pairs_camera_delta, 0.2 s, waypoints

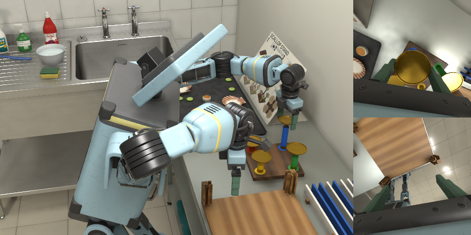R 165 175 1366, 1 83 55, -2 55 -83, 110. L 435 16 1853, 2 84 55, 41 49 -77, 76. Base. Camera 2092, -1 -83 -55

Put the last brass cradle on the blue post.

R: position x=+0 y=+0 z=+0 | L: position x=-1 y=+4 z=+1 rotation rx=+0.3 ry=-0.1 rz=+0.2 grip=-6 | base forward=+0 left=+0 turn_left=+0.0
